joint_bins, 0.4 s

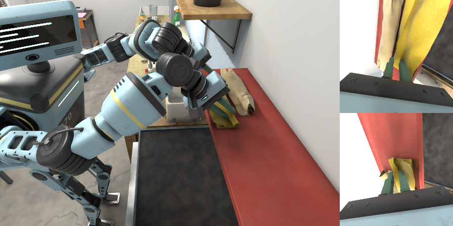R joints 124 21 -75 56 -108 75 -65, 715 -178 383, 73 12 -67, -67 -11 -74, 16. L joints 131 -10 -84 34 64 -83 -37, 682 -4 384, 73 13 -67, -66 -11 -74, 16. Torso joints 485. Base. Camera 590 -599 746, -6 74 -67, 100 9 0

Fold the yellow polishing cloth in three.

127 124 129 116 129 123 118 38 128 122 128 110 127 135 118 36 128 128 128 128
